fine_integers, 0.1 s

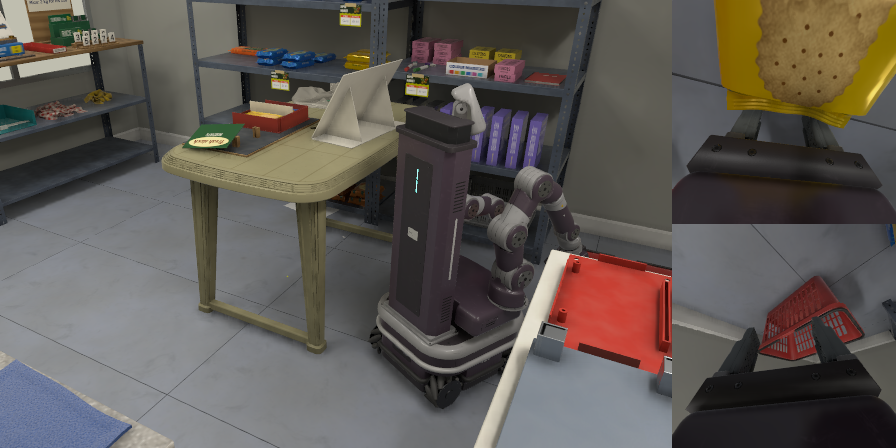R 378 -221 373, 47 -5 -88, 10 99 0, 74. L 528 202 23, 1 0 -100, -56 83 -1, 55. Base. Camera -1214 -1133 1370, 48 75 -45, 84 -54 1
37795,-22062,37288,1361,26431,-380,7437,52802,20220,2333,-9152,29959,-57,5529,0,0,0

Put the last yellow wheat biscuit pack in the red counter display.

37796,-22059,37282,1358,26424,-387,7437,49954,20018,2345,-11221,29254,-42,5528,4,3,-3
